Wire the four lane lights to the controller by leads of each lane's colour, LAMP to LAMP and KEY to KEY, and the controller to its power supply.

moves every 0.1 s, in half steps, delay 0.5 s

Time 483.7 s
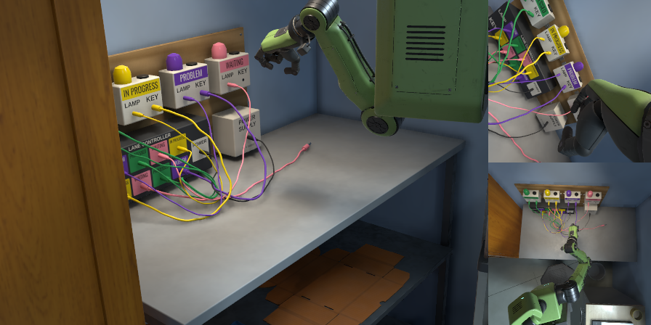C521 R518578609508585552412481544016t517525607i517569608m506543574r490540566e577600583

B500500568
B500500564
B500500555
B500500542
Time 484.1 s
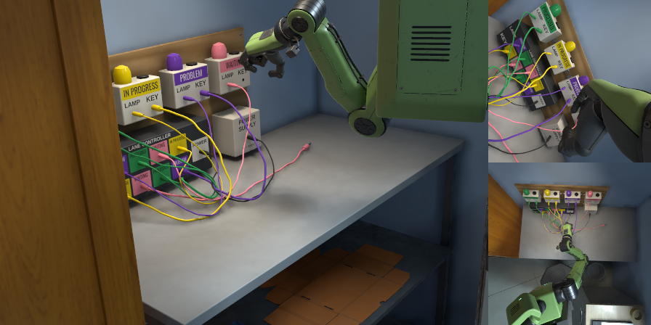C521 R505578601502585553408481534016t517525607i517569608m506543574r490540566e569600582

B500500525
hold
R504500502
hold
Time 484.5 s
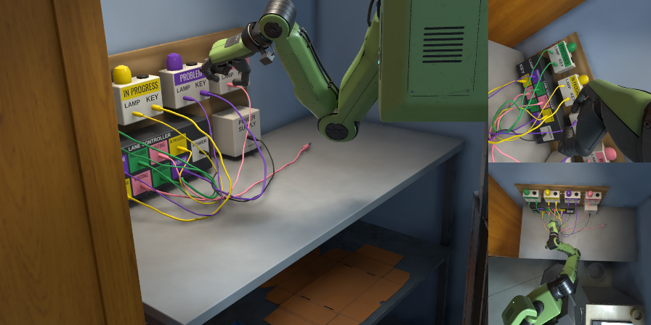C521 R484578583492585552403481516016t517525607i517569608m506543574r490540566e550600576

hold
hold
R515516521502510496500
R534534547504520492500
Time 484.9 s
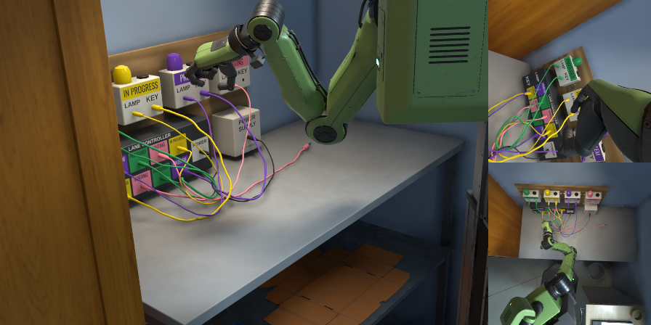C521 R478578576488585552402481510016t517525607i517569608m506543574r490540566e543600573

R550546565505526488500
R557552575508530488500
R562558584511532488500
R567562590515530487500
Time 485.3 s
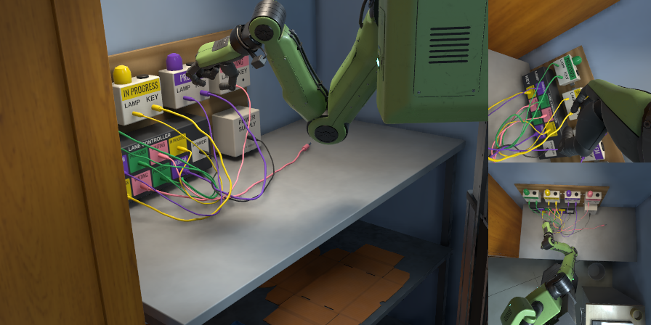C521 R479578577489585552402481511016t517525607i517569608m506543574r490540566e543600573

R571562594517528489500
R573564596518526490500
R571564594518522490500
R570564593516518491500
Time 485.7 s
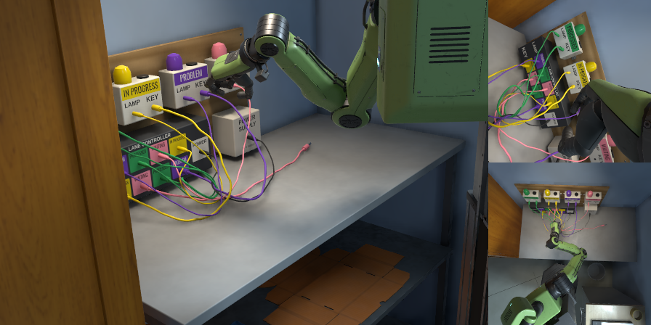C521 R490589591507582556405488529016t517525607i517569608m506543574r490540566e558595586

R569564591516514491500
R569566591514512491500
R569566591511510491500
R570566593508510491500
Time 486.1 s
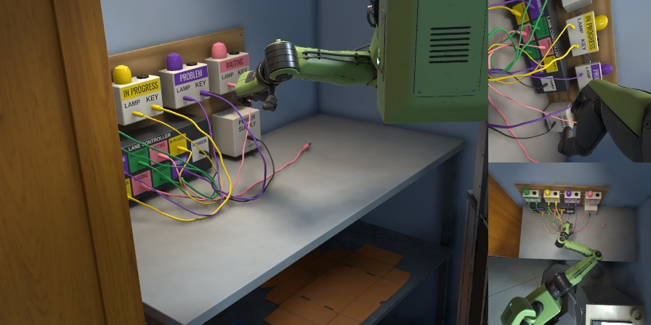C521 R506602612525574563412490546016t517525607i517569608m506543574r490540566e579577602

R570566596504506492500
R570566596499504493500
R568564594494500492500
R567560590488500495500
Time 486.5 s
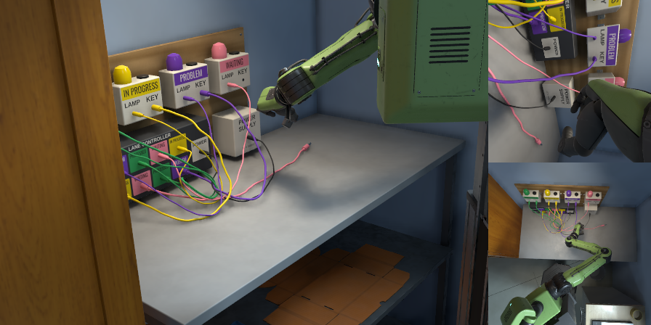C521 R521615632536564568416490554016t517525607i517569608m506543574r490540566e585553612

R562554584483498496500
R557546577481496495500
R541532567482496497500
R522522554486496502500
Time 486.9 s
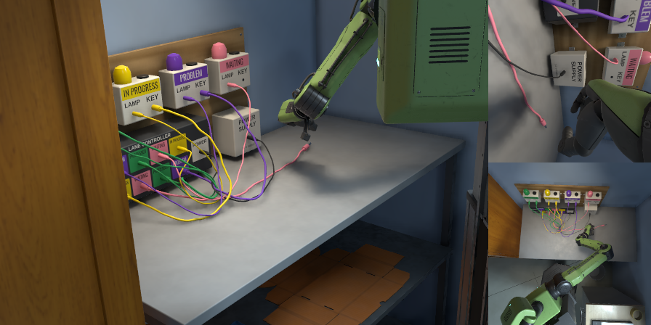C521 R536629653542560568418494557016t517525607i517569608m506543574r490540566e581542615

R496516542491494505500
R474514535495492507500
R462514532496490508500
R456514532498488510500
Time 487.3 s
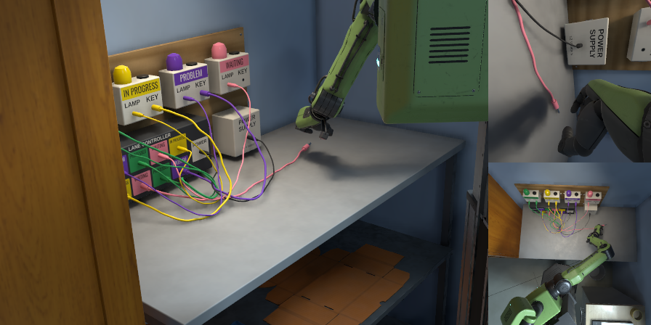C521 R549640671544566561417504555016t517525607i517569608m506543574r490540566e581541615

R459512529498488510500
R468508524499490508500
R482504515500494506500
hold
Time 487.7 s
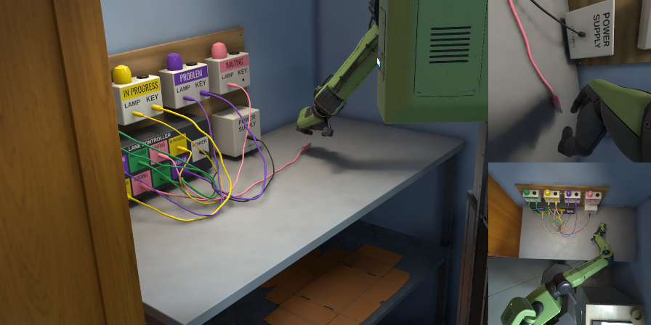C521 R548644679539571559414504551016t517525607i517569608m506543574r490540566e590551612

R497498503
hold
hold
hold
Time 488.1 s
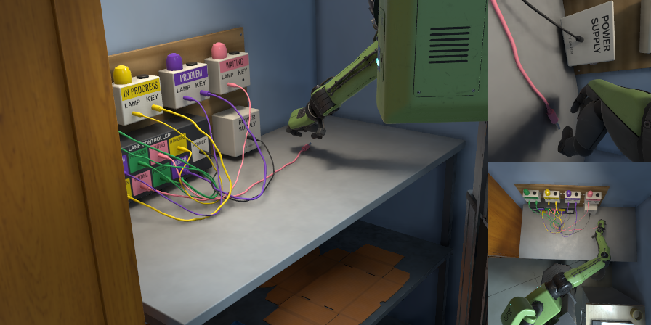C521 R540647685530574560410500545016t517525607i517569608m506543574r490540566e591563608

R499512498t500502499i500498499
R497526497t500507498i500494498m500500498r500500498
R497532497499500498500t500503499i500498499m501500500r500501500
R496530498t501507498i501494498m500500498r500500498
R497526500t500498501i500502501m500500502r500500501
R500522500
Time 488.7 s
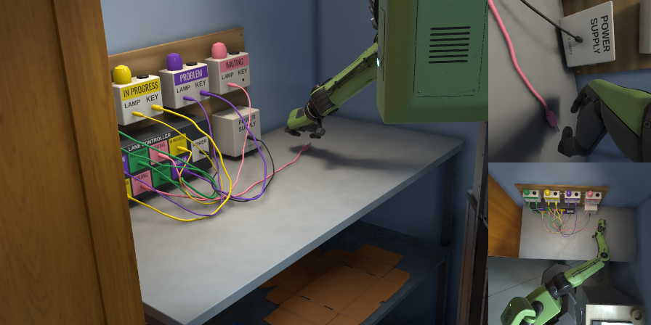C521 R540647685529574560410499544016t517525607i517569608m506543574r490540566e590564608

R500516500i499503502
R500510500r500500501
R499504498
hold
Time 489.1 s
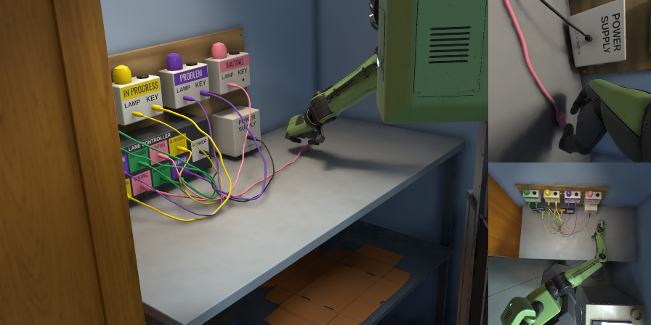C521 R539652685529574560410500544010t517529605i518566607m506543573r490541565e589572604

hold
R500500500
hold
Rt500504500i500495500
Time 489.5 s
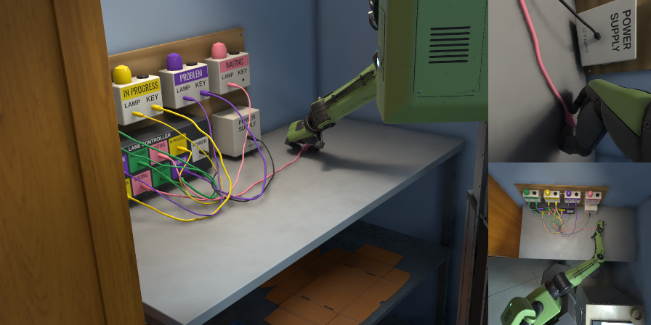C521 R539657685530575560410500544012t517527606i517567608m506543575r490540566e587576602

Rt500505500
Ri501495500
Ri501494499
Ri501494500
Rt500501500
Rt500500499i500498499
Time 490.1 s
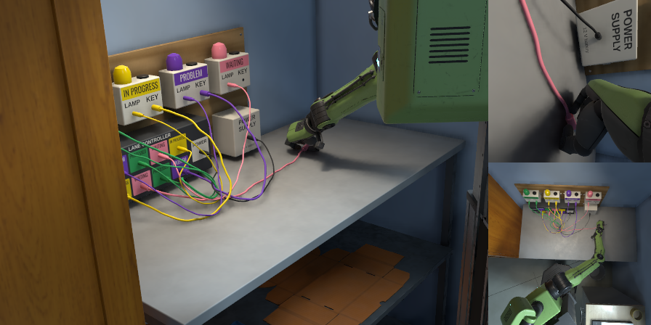C521 R539657685530575560410500544012t517528606i517567608m506543575r490540566e586576602

Rt501507496i501493495m500500497r500500498
Rt502513492i503487491r500500497
Rt502515492i503486491m500500497
Rt502517492i504484491m500500497r500500497
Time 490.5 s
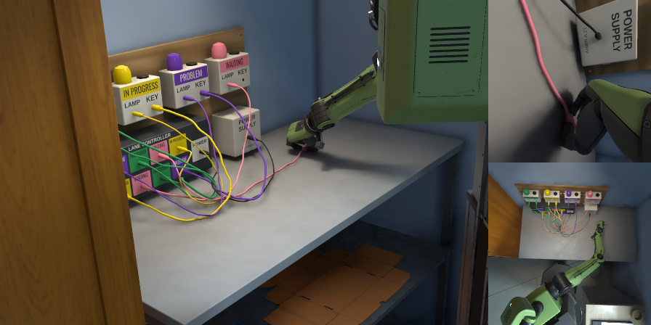C521 R539657685530575560410500544004t517532606i518560608m506543575r490540566e586576602

Rm500500497r500500497
Rt501517491m500500497
Rm500500497r500500497
hold
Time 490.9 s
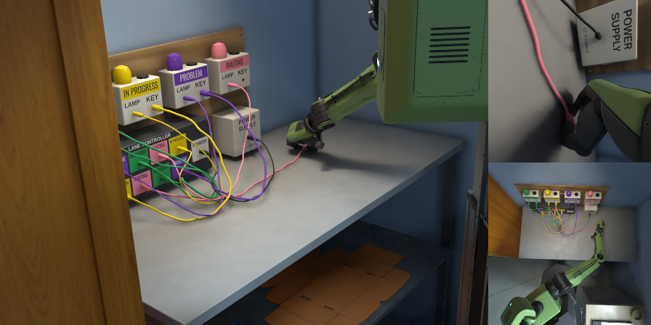C521 R539657685530575560410500544003t518533606i518559607m506543572r490540564e586576602

Rm500500497r500501497
hold
Ri504484489m500500497r500501498
hold
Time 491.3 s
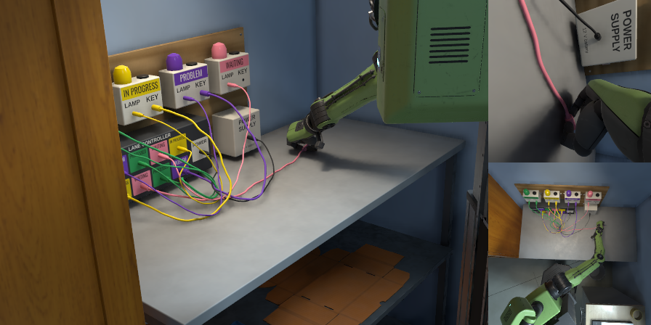C521 R539657685529575560410500544002t518533607i518558608m506543569r490540561e586576602

R500494500
R500488500m500501499r500501499
R501478502
R501472502501500502500
R503458503
R501448502501498502500
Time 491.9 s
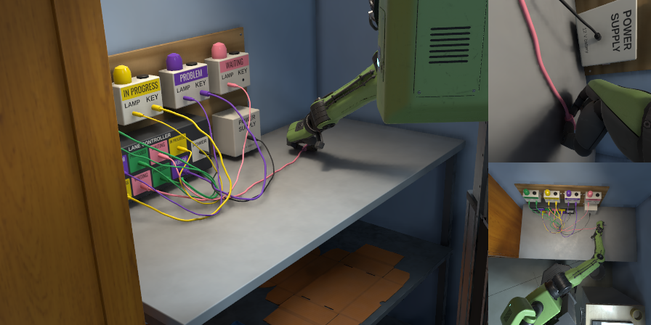C521 R539657685530575560410500544002t518533607i518558608m506543564r490542557e586576602

R497442500498494501500
R490444498493488501500
R478452492484480500500
R467466489477474498500
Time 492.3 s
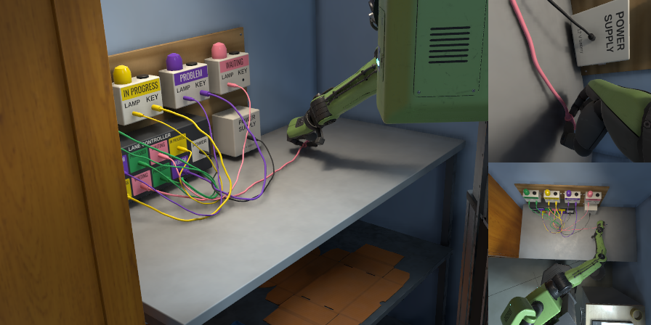C521 R539653685529574560410500544003t518533607i518558608m506544563r490542556e589572604

R468478490473472499500
R475480495473472502500
R487478497474472506500
R495476497475472511500
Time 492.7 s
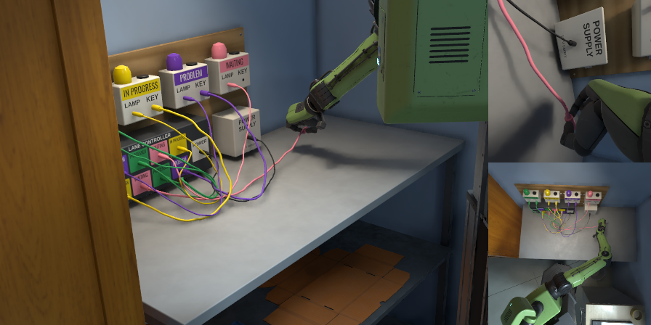C521 R538641685526576560408500540003t518533607i518558608m506544563r490542556e589555611

R499472493476470515500
R498466488479468515500
R493456485481466518500
R486446480487462522500
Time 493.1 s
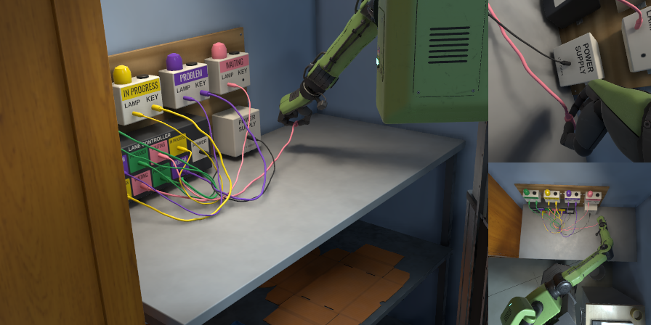C521 R531636683515585550402505520003t518533607i518558608m506544563r490542556e581542615

R477432475489456525500
R471420472493454526500
R466410469496454524500
R466404466500456518500
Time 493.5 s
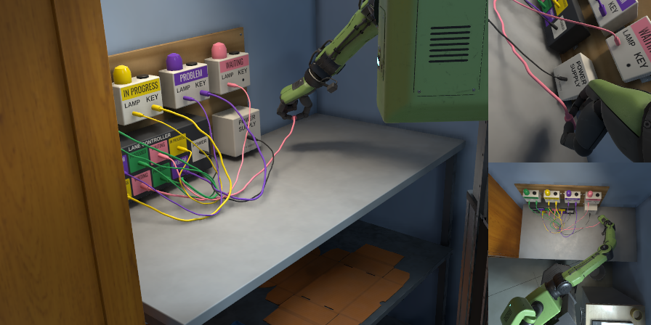C521 R530630681498593536400498498003t518533607i518558608m506544563r490542556e582544614

R469408466500460513500
R470416468501466510500
R475434474500472506500
R480448480500478503500
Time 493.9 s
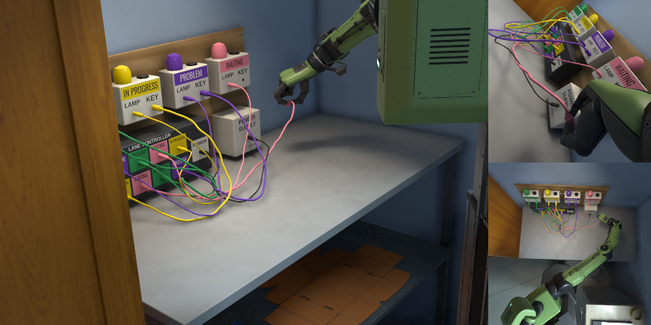C521 R525617677472593524407480469003t518533607i518558608m506544563r490542556e581545614

R490472488
hold
hold
hold
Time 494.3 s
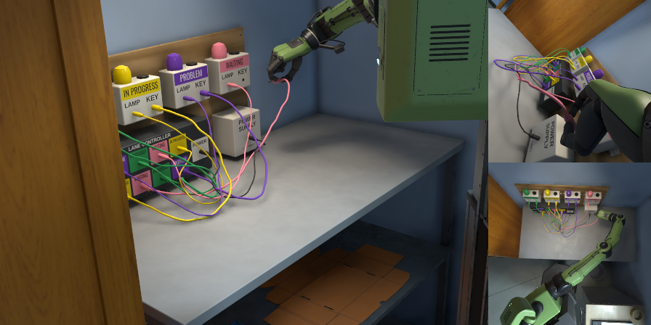C521 R517597670457589514422471444003t518533607i518558608m506544563r490542556e576539615

hold
hold
R500508500e500512500
R500524500e498528501
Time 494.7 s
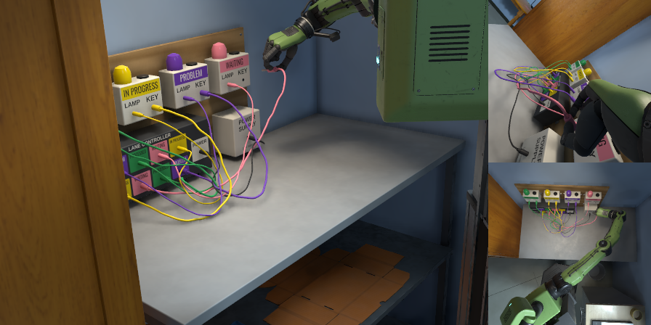C521 R515590667455589510429470437003t518533607i518558608m506544563r490542556e574536616

R500540500500498500500e500542500
R500550500e502548499
R500554500e503550500
R500552500e503548500
R500546500e500546500
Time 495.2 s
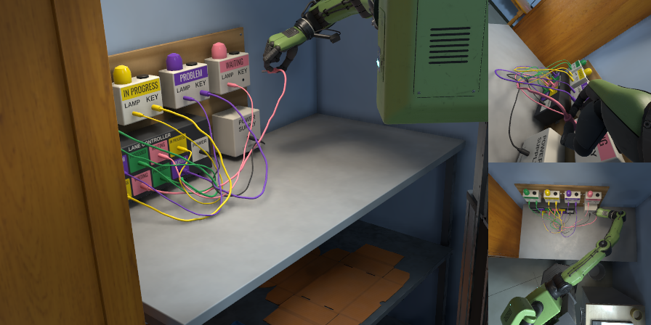C521 R515591667454588510428470437003t518533607i518558608m506544563r490542556e574536616

R500536500e497542500
R498520501e499526498
hold
hold
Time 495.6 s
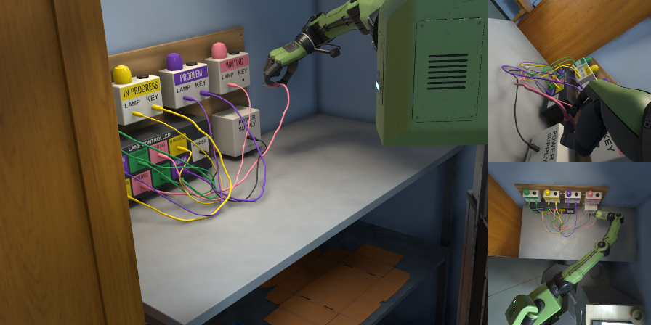C521 R515602667454588510429470436003t518533607i518558608m506544563r490542556e574546616

hold
R502500499
hold
R492494506508498501500
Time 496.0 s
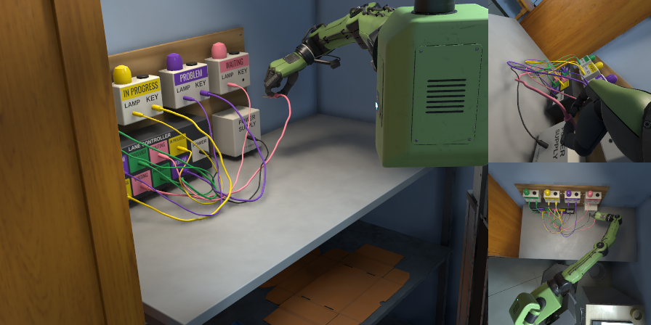C521 R515609667454588510429470436003t518533607i518558608m506544563r490542556e574555616

R480484514520494502500
R470476520527492501500
R466474521531492500500
R468476521530492501500
R474480519526492499500
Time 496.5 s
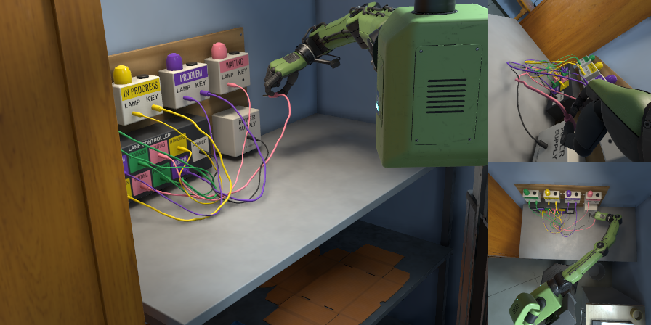C521 R515609667454588510429470436003t518533607i518558608m506544563r490542556e574555616

R483486511518496500500
Re497494500
R500498500e500504500
Re497512500
